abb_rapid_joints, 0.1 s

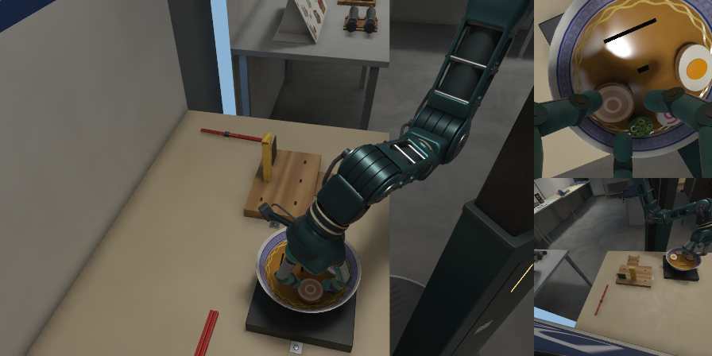R joints -112 16 98 -17 -82 -163, -36 413 139, 11 -6 -99, 0 -100 6, 43, tips 0 -30 152, 26 15 152, -26 15 153. Torso joints 829. Base. Camera -349 635 729, 66 -30 -69, -43 -90 -2
MoveAbsJ [-111.6,16.4,97.9,-17.4,-81.7,-163.5], vmax, fine, tool0;
g_MoveTo 43.2;
Set_thumb [0.0,-29.5,152.3];
Set_index [25.9,14.9,152.2];
Set_middle [-26.2,15.1,152.8];
Set_torso [829.5];
Set_base [0.0,0.0,0.0];

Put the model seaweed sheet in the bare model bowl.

MoveAbsJ [-108.2,14.1,104.9,-16.8,-85.6,-162.4], vmax, fine, tool0;
g_MoveTo 32.3;
Set_thumb [0.0,-23.5,150.3];
Set_index [17.9,11.0,150.2];
Set_middle [-17.2,10.1,149.8];
Set_base [-0.1,0.0,0.0];
